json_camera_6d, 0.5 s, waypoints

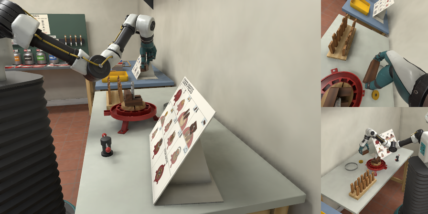R -83 -214 1195, -7 97 24, 11 -23 97, 79, tips 15 0 125, 24 94 126, 7 94 125, -10 43 56, -22 42 51. Base. Camera 454, 0 -94 -33
{"arm": {"position": [-0.083, -0.214, 1.195], "rotation": [-0.991, -0.096, 0.088, 0.109, -0.235, 0.966], "gripper": 0.079, "thumb": [0.015, 0.000, 0.125], "index": [0.024, 0.094, 0.126], "middle": [0.007, 0.094, 0.125], "ring": [-0.010, 0.043, 0.056], "little": [-0.022, 0.042, 0.051]}, "base": [0.000, 0.000, 0.000]}

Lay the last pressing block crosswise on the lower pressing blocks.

{"arm": {"position": [-0.082, -0.214, 1.195], "rotation": [-0.991, -0.096, 0.089, 0.109, -0.235, 0.966], "gripper": 0.064, "thumb": [0.015, 0.017, 0.126], "index": [0.023, 0.086, 0.127], "middle": [0.006, 0.085, 0.125], "ring": [-0.010, 0.044, 0.055], "little": [-0.021, 0.041, 0.052]}, "base": [-0.057, -0.076, 0.108]}
